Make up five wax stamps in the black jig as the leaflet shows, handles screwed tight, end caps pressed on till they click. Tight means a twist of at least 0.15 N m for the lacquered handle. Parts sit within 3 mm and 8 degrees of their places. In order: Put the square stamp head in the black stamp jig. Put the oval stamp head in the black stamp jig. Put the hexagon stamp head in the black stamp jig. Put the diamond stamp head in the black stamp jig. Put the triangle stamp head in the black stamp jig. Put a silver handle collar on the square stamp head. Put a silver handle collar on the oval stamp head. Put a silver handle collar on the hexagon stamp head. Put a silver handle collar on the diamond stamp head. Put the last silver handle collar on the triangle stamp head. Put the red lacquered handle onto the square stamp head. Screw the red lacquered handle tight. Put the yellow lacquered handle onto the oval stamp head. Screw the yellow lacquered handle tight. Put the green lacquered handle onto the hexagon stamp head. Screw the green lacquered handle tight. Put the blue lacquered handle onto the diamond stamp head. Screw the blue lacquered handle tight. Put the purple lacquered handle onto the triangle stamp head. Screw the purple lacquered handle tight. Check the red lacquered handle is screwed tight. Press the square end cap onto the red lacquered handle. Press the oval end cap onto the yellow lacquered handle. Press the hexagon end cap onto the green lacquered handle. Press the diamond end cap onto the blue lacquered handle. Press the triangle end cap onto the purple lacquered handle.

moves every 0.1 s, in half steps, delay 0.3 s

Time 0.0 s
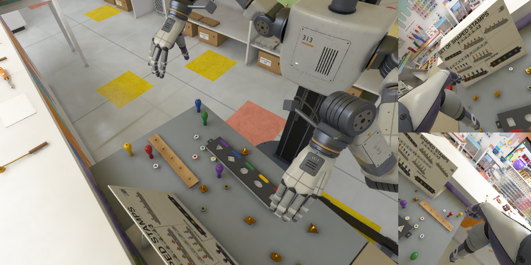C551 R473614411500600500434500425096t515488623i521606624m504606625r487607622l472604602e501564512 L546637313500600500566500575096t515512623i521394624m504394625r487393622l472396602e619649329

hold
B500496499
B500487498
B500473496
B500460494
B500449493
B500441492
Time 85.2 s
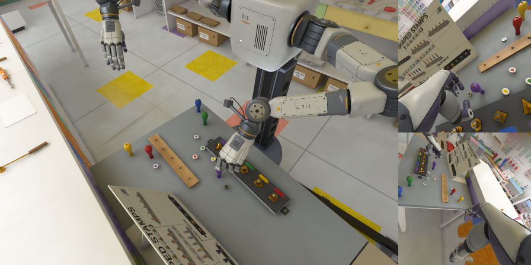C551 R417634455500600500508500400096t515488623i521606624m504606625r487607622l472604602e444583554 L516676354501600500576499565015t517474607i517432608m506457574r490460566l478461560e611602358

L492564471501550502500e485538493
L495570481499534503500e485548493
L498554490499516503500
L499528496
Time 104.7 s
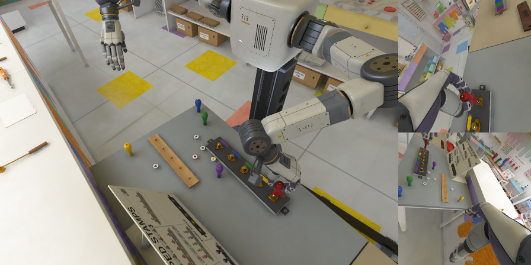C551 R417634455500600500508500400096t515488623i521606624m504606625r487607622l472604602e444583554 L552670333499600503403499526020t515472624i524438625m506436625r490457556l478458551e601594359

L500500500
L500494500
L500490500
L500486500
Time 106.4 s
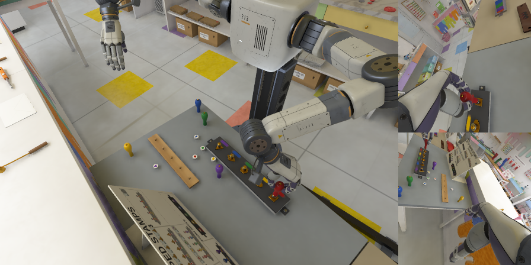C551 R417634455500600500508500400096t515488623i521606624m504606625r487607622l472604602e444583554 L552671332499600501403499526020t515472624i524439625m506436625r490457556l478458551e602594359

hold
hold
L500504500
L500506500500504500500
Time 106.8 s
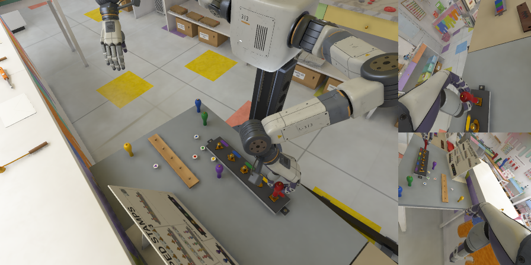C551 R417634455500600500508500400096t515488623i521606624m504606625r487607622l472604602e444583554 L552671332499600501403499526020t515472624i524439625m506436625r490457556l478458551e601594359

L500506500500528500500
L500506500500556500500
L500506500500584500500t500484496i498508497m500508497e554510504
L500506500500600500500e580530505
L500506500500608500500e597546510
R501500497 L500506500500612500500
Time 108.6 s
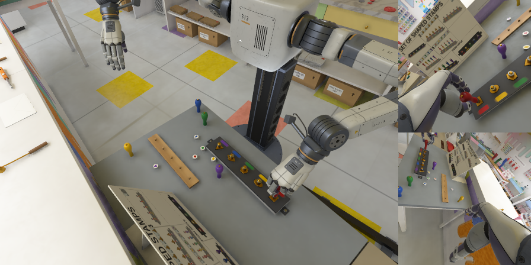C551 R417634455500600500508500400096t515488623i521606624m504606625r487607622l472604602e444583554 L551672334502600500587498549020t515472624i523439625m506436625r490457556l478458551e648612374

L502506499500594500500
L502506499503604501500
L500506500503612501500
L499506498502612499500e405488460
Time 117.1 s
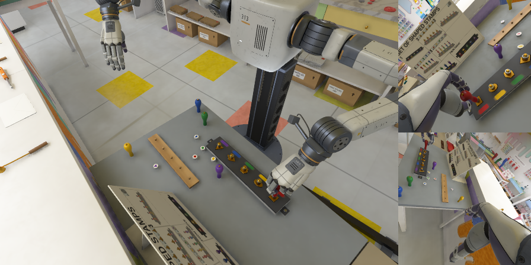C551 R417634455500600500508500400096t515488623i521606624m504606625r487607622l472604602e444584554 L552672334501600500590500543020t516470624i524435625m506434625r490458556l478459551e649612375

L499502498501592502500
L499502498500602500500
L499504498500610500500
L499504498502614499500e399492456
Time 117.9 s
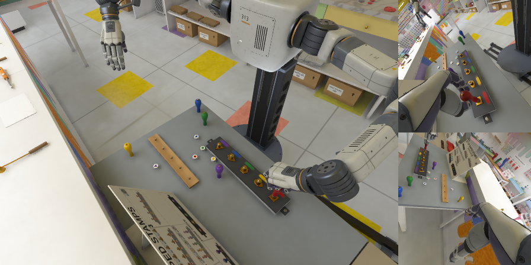C551 R417634455500600500508500400096t515488623i521606624m504606625r487607622l472604602e444583554 L552672333499600500561500421020t516470624i524436625m506434625r490457555l478458551e628610363

L499502498499612496500
L499502498501608496500e435492496
L499502498501576496500
L499502498499534496500
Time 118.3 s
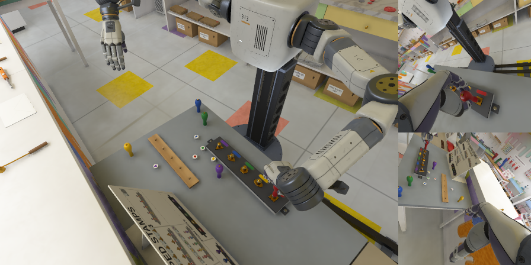C551 R417634455500600500508500400096t515488623i521606624m504606625r487607622l472604602e444583554 L552672333499600500487499401020t516470624i524436625m506434625r490457555l478458551e608608357

hold
L502502499
Lt499488496i499506498
Lt500495499i500502499m500503499
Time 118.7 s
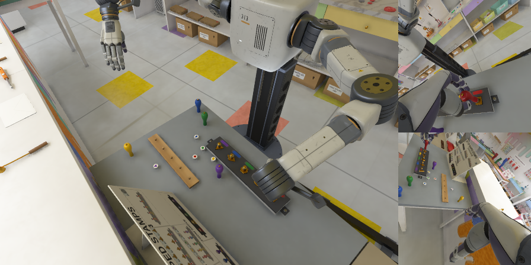C551 R417634455500600500508500400096t515488623i521606624m504606625r487607622l472604602e444583554 L552672333500600500446500416020t516470624i524436625m506434625r490457555l478458551e599606357

Lt500501500i500499500m500499500
Lt500502500i500497500m500497500
Lt500504500i500495500m500495500
Lt500504500m500495500
Lm500498500
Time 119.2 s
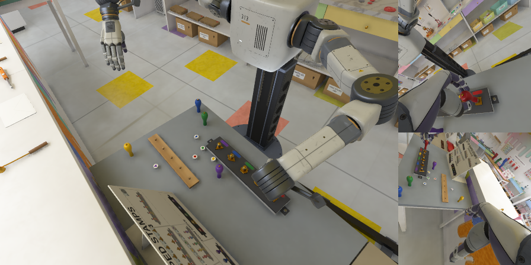C551 R417634455500600500508500400096t515488623i521606624m504606625r487607622l472604602e444583554 L552672333500600500446500416022t516471624i524435625m506434625r490457555l478458551e599606357

Lt500502500r500502504l500501504
Li500499500l500501503
L500500500500494500500r500502507l501502506
L500500500500482500500t499501500l501501503
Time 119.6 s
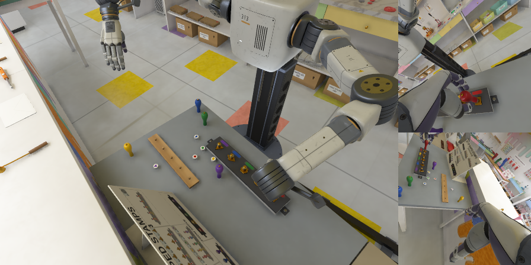C551 R417634455500600500508500400096t515488623i521606624m504606625r487607622l472604602e444583554 L552672333501600500446500416031t516475624i524430625m506429625r490457555l478458551e599607357

L500500500501448502500r500500502l500500503
L500500500499412503500r500500502l500500502e545506501
L504500499500390500500r500500502
L504498501500384500500l501501502e585502512
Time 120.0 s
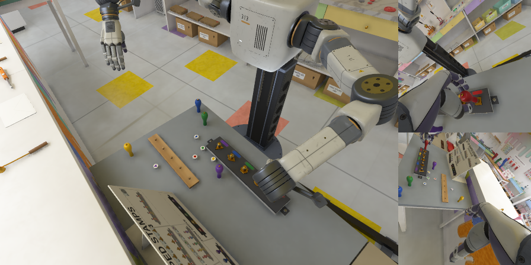C551 R417634455500600500508500400096t515488623i521606624m504606625r487607622l472604602e444583554 L552672333501600500450500413032t515476624i524429625m506430625r490459562l478461556e600607357

L503498501501386502500r500500502
L501498502501386502500
L501498502501384502500r500501501e607504536
L501498502499386503500
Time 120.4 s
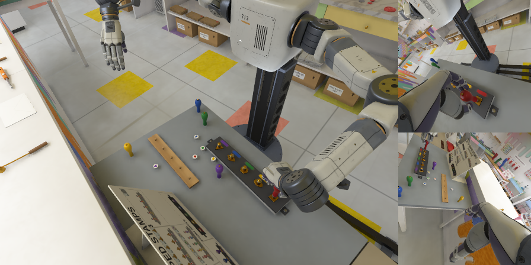C551 R417634455500600500508500400096t515488623i521606624m504606625r487607622l472604602e444583554 L552672333501600500519499402033t515477624i524429625m506430625r490459564l478461559e612608358

L501498502499392503500
L499500503499398503500
L498500501499406503500
L498500501498412501500
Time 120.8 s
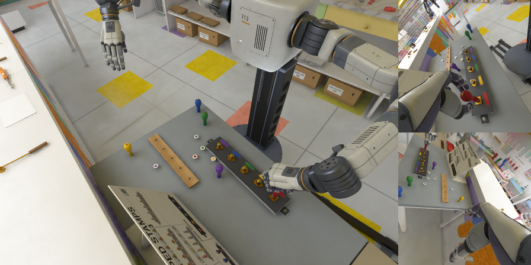C551 R417634455500600500508500400096t515488623i521606624m504606625r487607622l472604602e444583554 L552672333501600500584499447033t515477624i524429625m506430625r490460566l479461559e633609365

L498500501500418500500
L499500503501422502500
L499500503499422503500
L498500501498422501500
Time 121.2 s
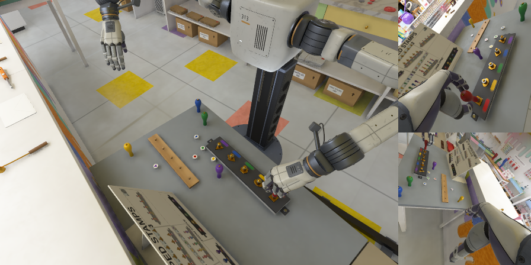C551 R417634455500600500508500400096t515488623i521606624m504606625r487607622l472604602e444583554 L552672333501600500599499513033t515477624i524429625m506430625r490460566l479461559e646612373

L497498499500418500500
L497498499500412500500
L497500497498406501500
L497500499500398500500e429478457
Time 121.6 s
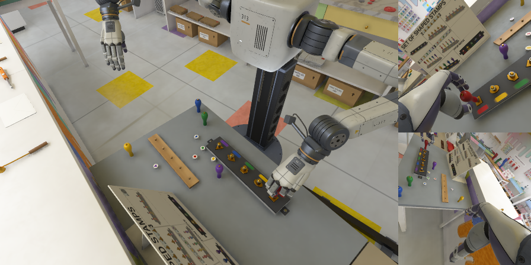C551 R417634455500600500508500400096t515488623i521606624m504606625r487607622l472604602e444583554 L552672334501600500577499564033t515477624i524429625m506430625r490460566l479461559e649613374

L499500498499390498500
L499500496499386498500
L497502499501384497500e387474458
L500502500501384497500
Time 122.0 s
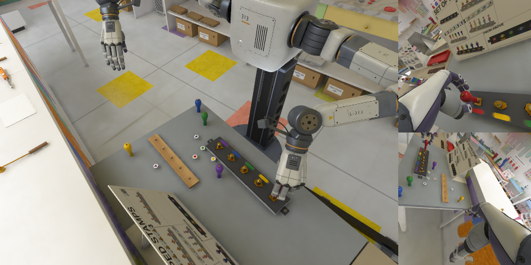C551 R417634455500600500508500400096t515488623i521606624m504606625r487607622l472604602e444583554 L551672334499600501521500598033t515477624i524429625m506430625r490460566l479461559e639610368

L500498500501386497500
L501502502503384497500e411496483
L500502500503396497500e425480491
L500498500501436497500
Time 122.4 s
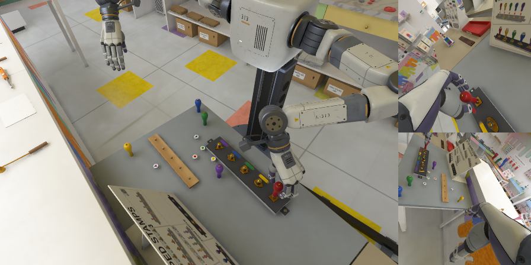C551 R417634455500600500508500400096t515488623i521606624m504606625r487607622l472604602e444583554 L551672333499600499443500582033t515477624i524429625m506430625r490460566l479461559e618606360

Le483488500
hold
hold
Lt500495500i500504500m500505500
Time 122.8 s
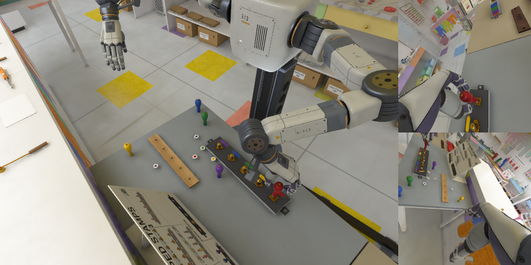C551 R417634455500600500508500400096t515488623i521606624m504606625r487607622l472604602e444583554 L551672333500600500405500530033t515477624i524429625m506430625r490460566l479461559e604604357

L498502501500498500500
Li500504500m500505500
L500500500t500496500i500504500m500505500
Lt500501500i500504500m500499500
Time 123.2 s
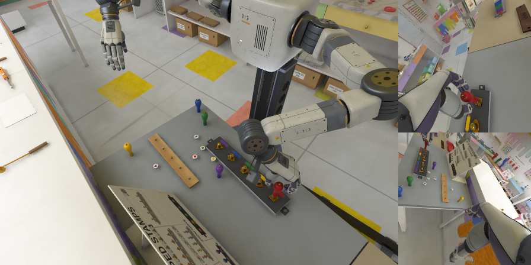C551 R417634455500600500508500400096t515488623i521606624m504606625r487607622l472604602e444583554 L552672333500600500404500526031t515476624i524430625m506430625r490460566l479461559e603603357

Lt500499500i500499501m500501500
Lt501493498i499501499m500503498r500500499l500500499
Lt501487497i499503499m500507498r500500497l501500497
L500500500500508500500t501489497
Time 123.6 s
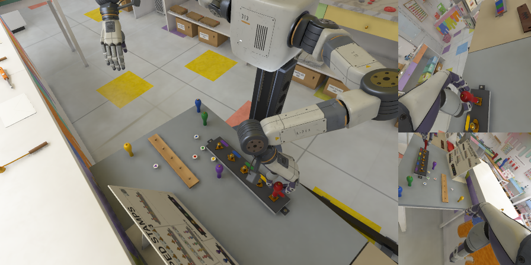C551 R417634455500600500508500400096t515488623i521606624m504606625r487607622l472604602e444583554 L551672333500600500403500525024t515473625i524435625m507434626r490460566l479461559e603603357

L500502500500530500500i500504499r500500497l501499497
L502502499500558500500r500500497l501500497
L503502501500584500500e554492508
L501502502500602500500t499490498i499504499r500500497l500500498
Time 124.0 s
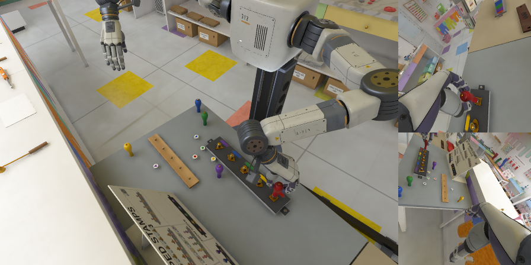C551 R417634455500600500508500400096t515488623i521606624m504606625r487607622l472604602e444583554 L551672333500600500403500526022t515471624i523435625m507434625r490460564l479461558e604603357

L500502500500608500500t499489497m499507497r500499497l500500498
L500502500500610500500t499487496i499505498m499508497l500499498e599508526
L503502501500612500500t500485496i499506499r500499498
L501502502501610502500r500499498l500499499
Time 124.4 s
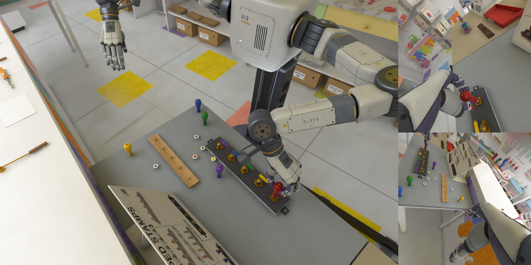C551 R417634455500600500508500400096t515488623i521606624m504606625r487607622l472604602e444583554 L551672333500600500432500573021t516471624i524435625m507435625r490460560l479461554e613602359

L503502501501606502500i499505499l500499499
L502502499501604502500t499486496r499499499
L502502499501596502500
L504502499501588502500r500499499l500499499
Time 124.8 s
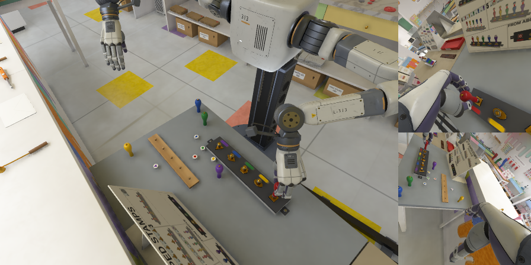C551 R417634455500600500508500400096t515488623i521606624m504606625r487607622l472604602e444584554 L551672334501600500506500600020t516471624i523436625m506435625r490459557l479460552e634606366

L504502499501582502500
L501502497501578502500
L501502497501576502500
L501502497502576499500
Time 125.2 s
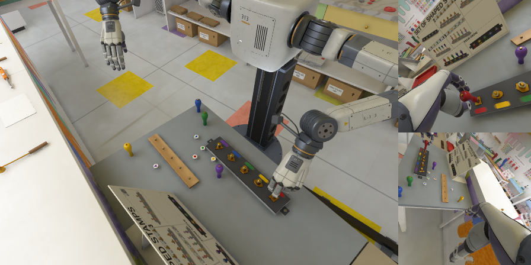C551 R417634455500600500508500400096t515488623i521606624m504606625r487607622l472604602e444584554 L552672334501600500569499572020t516470624i523436625m506435625r490458556l478459551e648612374

L501502497502578499500
L501502497503580501500
L501502497501590502500
L501502497500604500500
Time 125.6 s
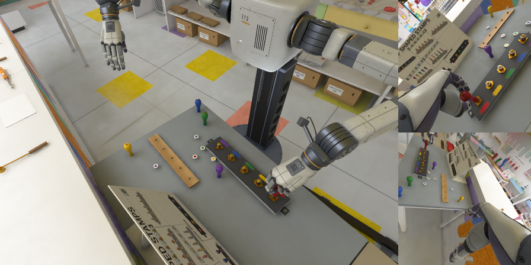C551 R417634455500600500508500400096t515488623i521606624m504606625r487607622l472604602e444583554 L552672334501600499597500525020t516470624i523436625m506435625r490458556l478458551e648612374

L499502498502610499500t498486496r499499500
L497502499502610499500
L497502499502612499500e394494460
L499502498501612497500
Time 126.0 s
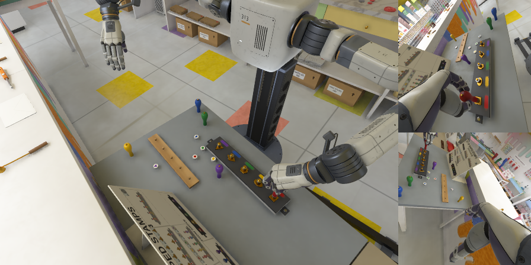C551 R417634455500600500508500400096t515488623i521606624m504606625r487607622l472604602e444583554 L552672333500600499592500461020t516470624i523436625m506435625r490458556l478458551e638610368

L499502498501612497500e393488475
L500502500499612498500
L497502499499610498500e418484491
L497502499499610496500
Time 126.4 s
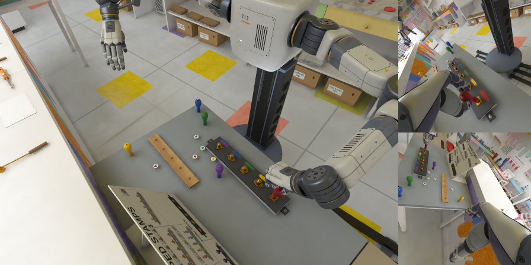C551 R417634455500600500508500400096t515488623i521606624m504606625r487607622l472604602e444583554 L552672333499600500537500407020t515470624i523436625m506435625r490457556l478458551e618609359

L499502498501580496500
L500502500501538496500
hold
hold
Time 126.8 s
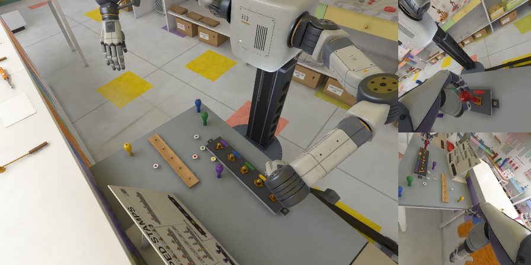C551 R417634455500600500508500400096t515488623i521606624m504606625r487607622l472604602e444583554 L552672333499600500460499409020t515470624i523436625m506435625r490457556l478458551e602606357

Lt498488496i500504499
Lt499494499i500502500m500504499
Lt500501500i500499500m500499500
Lt500502500i500497500m500497500
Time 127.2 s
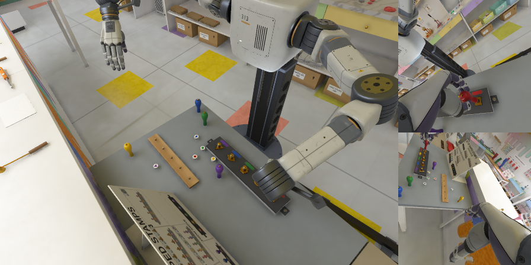C551 R417634455500600500508500400096t515488623i521606624m504606625r487607622l472604602e444583554 L552672333500600500445500417020t515470624i523436625m506435625r490457556l478458551e599606357

Lt500504500i500495500m500495500
L500500500
hold
Lt501502500i500499500r500501502l500501502
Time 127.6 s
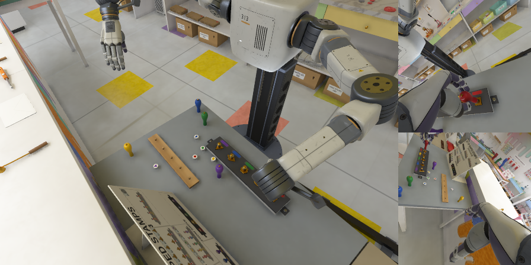C551 R417634455500600500508500400096t515488623i521606624m504606625r487607622l472604602e444583554 L552672333500600500445500416024t514473624i524435625m506433625r490457556l478458551e599606357

Li500499500r501503504l500501503
L500500500500492500500i500499500r500502506l501502506
L500502500500482500500t500501500i500499500r500501504l500500504
L500502500500452500500i500499500l500500502
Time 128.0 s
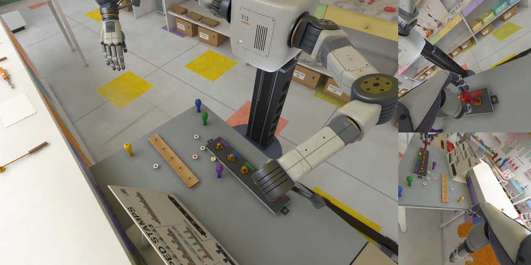C551 R417634455500600500508500400096t515488623i521606624m504606625r487607622l472604602e444583554 L552672333501600500445501416031t514476624i524431625m506429625r490457556l478459551e599606357

L500500500498416501500m501500500r500500502l500500502e544502503
L502498499498394501500r500500502
L503496501501386502500r500500502
L503498501501384502500r500500502l501500502e601504521
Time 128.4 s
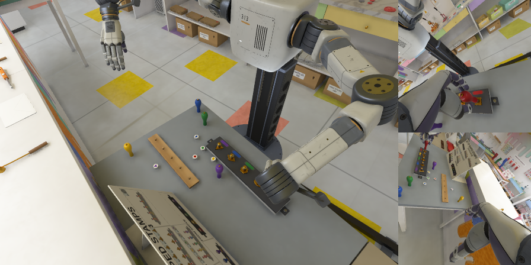C551 R417634455500600500508500400096t515488623i521606624m504606625r487607622l472604602e444583554 L552673333501600500460500409032t515477624i524430625m506429625r490460562l478460556e601607357

L503498501501384502500r500500502
L501498502501386502500r500500502
L500498500499384503500l500501501
L498498501499390503500
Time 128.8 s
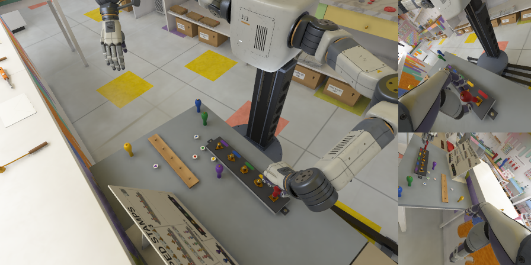C551 R417634455500600500508500400096t515488623i521606624m504606625r487607622l472604602e444584554 L552672333501600500537499407033t515477624i524429625m507429625r490460564l478460558e617608359

L499498503499398503500
L499498503498406501500
L499500503498414501500
L498500501499420503500
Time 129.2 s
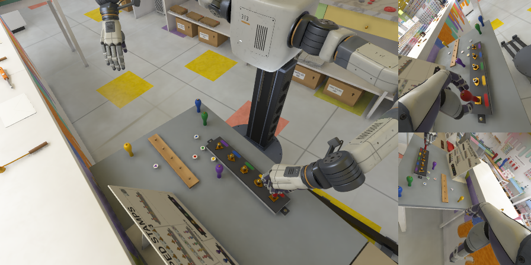C551 R417634455500600500508500400096t515488623i521606624m504606625r487607622l472604602e444583554 L552672333501600500593499463033t515477624i524429625m507429625r490460566l479461560e638610367

L500500500501422502500
L498500501500422500500
L498500501500422500500
L498498501498420501500e487492492
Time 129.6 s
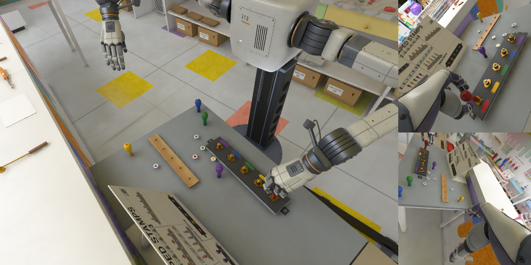C551 R417634455500600500508500400096t515488623i521606624m504606625r487607622l472604602e444583554 L552672333501600500597499525033t515477624i524429625m507429625r490460566l478461560e648613374

L497498499498414501500
L497500499500410500500
L497502499500402500500
L497500499500390500500e410476452
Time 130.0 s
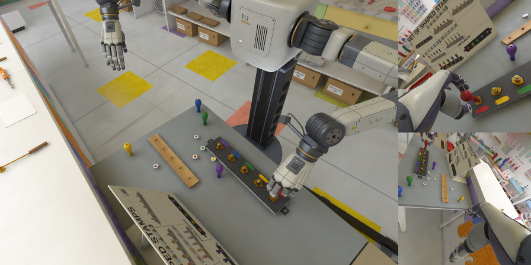C551 R417634455500600500508500400096t515488623i521606624m504606625r487607622l472604602e444583554 L552672334500600501569499573033t515477624i524429625m507429625r490460566l478461560e648612374

L497502499499384498500
L499500498501384497500e384470457
L500502500501386497500
L501498497501384497500
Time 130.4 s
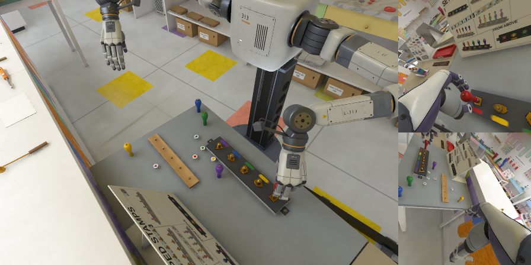C551 R417634455500600500508500400096t515488623i521606624m504606625r487607622l472604602e444583554 L552672334499600500516500599033t515477624i524429625m507429625r490460566l478461560e636609366

L500500500503384497500e410498481
L501500502503390497500e418480489
L501500502501426497500
hold
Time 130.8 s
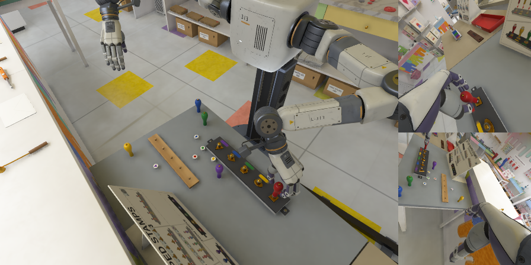C551 R417634455500600500508500400096t515488623i521606624m504606625r487607622l472604602e444584554 L552672333499600499430500572033t515477624i524429625m507429625r490460566l478461560e615606359

L501500502502494499500
Le498494501
hold
hold
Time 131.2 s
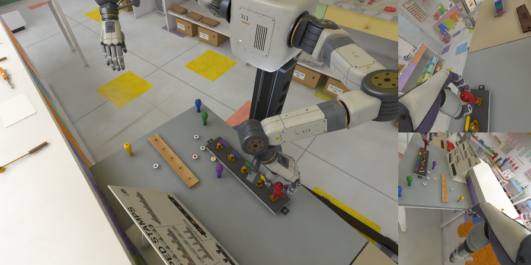C551 R417634455500600500508500400096t515488623i521606624m504606625r487607622l472604602e444583554 L552672333500600499403500526033t515477624i524429625m507429625r490460566l478461560e604604357

Lt500496500i500504500m500505500
hold
Lt500496500i500505500m500505500
Lt500496500i500505500m500506500
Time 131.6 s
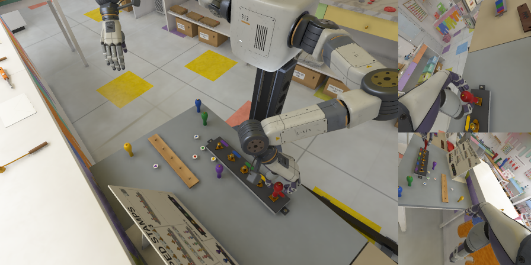C551 R417634455500600500508500400096t515488623i521606624m504606625r487607622l472604602e444583554 L552672333500600500403500526033t515477624i524429625m507429625r490460566l478461560e604603357

hold
Li500501500m499502499
Lt501486496i499505498m499506497r500500498l501499498
Lt503476492i498510497m499510495r500500497l501500497
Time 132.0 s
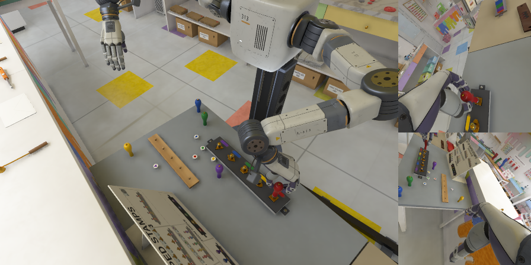C551 R417634455500600500508500400096t515488623i521606624m504606625r487607622l472604602e444583554 L552672333500600500403500526024t515473624i524434625m507434626r490460566l478461560e604603357

L499500498500504500500t503473490i498512496m500513494
L500502500500524500500t502473490i498514496m500515494r500500497l501500497
L500502500500552500500t502476492i498513496m500513495r500500497
L500502500500580500500t501481494i498510497m499511496l501500498e547494506
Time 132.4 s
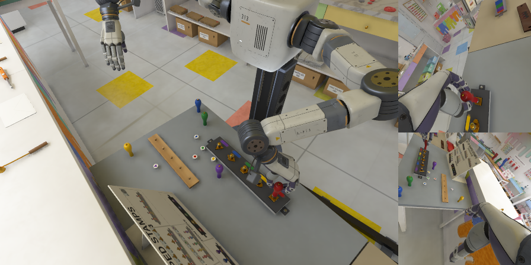C551 R417634455500600500508500400096t515488623i521606624m504606625r487607622l472604602e444583554 L552672333500600500403500526020t515471624i524436625m506436625r490460564l479461558e604603357

L500504500500600500500t501477492i498511496m499512495r500500497l500500498
L500504500500608500500t502475491i498512496m499513495l500500498e587500518
L503502501501610502500t502473490i498513496m500513494r500499497l500500498
L503502501501612502500l500499498
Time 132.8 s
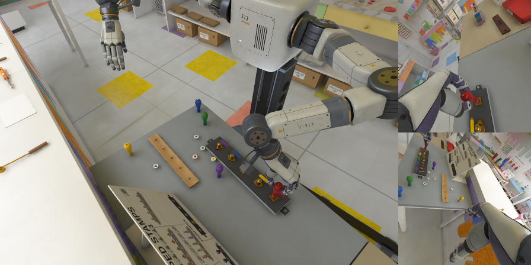C551 R417634455500600500508500400096t515488623i521606624m504606625r487607622l472604602e444583554 L552672333500600500418500557019t516471624i524437625m506437625r490460561l479461555e609602358

L502504499500610500500r500499498
L500502500498610501500
L500502500501606502500
L502502499501600502500t501474490m499513495r499499499l500499499
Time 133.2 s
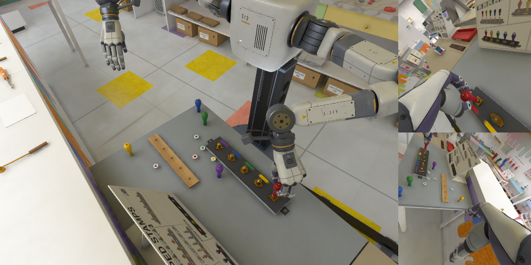C551 R417634455500600500508500400096t515488623i521606624m504606625r487607622l472604602e444583554 L552672333500600501481499598019t516471624i523437625m506437625r490459558l479460553e628605363

L501504497501590502500
L502504499501582502500
L502502499501580502500r500498499
L501504497501578502500
